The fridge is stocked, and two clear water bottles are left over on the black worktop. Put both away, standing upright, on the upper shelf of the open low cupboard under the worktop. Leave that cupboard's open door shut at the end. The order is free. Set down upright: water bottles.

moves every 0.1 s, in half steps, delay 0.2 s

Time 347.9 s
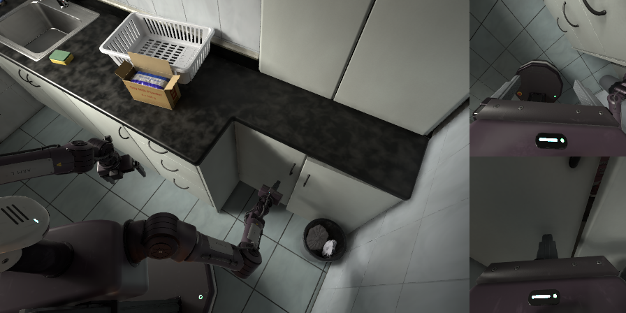C562 R533811370549537579585500447006e490728266 L379724344500600500597500523110e328616293

R450478421500500500540
R453482426502500499540
R462484439502500499540e499478467
R475488459500500500540
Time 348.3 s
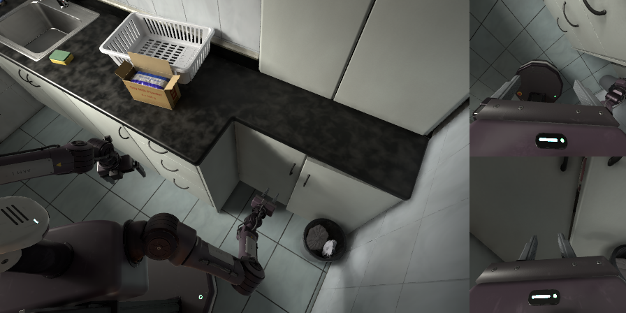C562 R523808355549538578585500447057e491722253 L379724344500600500597500523110e328616293

R484494477500500500532
R492496488
hold
hold
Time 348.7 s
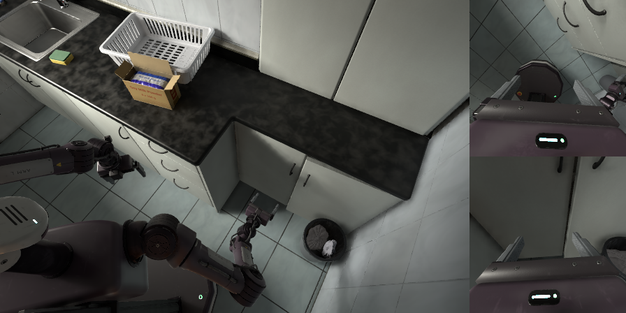C562 R518806347549538578585500447110e491719250 L379724344500600500597500523110e329616293

hold
hold
hold
hold
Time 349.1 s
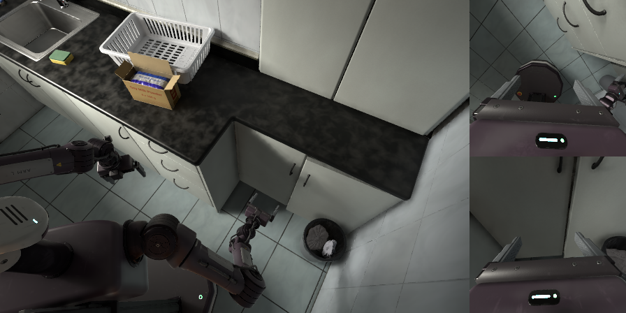C562 R518806347549538578585500447110e491719250 L379724344500600500597500523110e329616293

hold
hold
hold
hold
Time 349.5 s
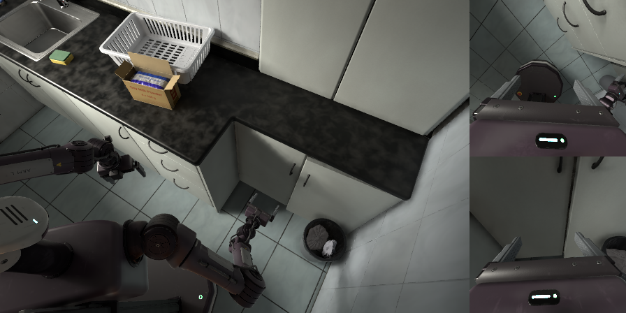C562 R518806347549538578585500447110e491719250 L379724344500600500597500523110e329616293

done
